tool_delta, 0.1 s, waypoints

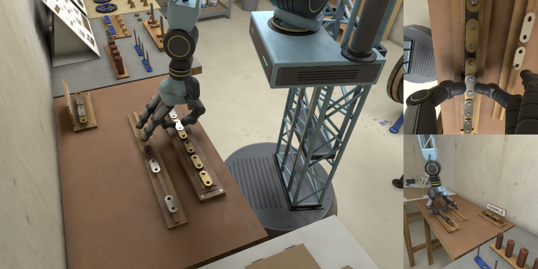R -77 636 737, -8 100 -4, -93 -9 -36, 15, tips 0 -21 156, 30 110 167, 0 17 159, -30 111 167. Camera 672, 0 67 74, 100 1 0

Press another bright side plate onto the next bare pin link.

R500499516500500500485t500502501m500497500r500500500
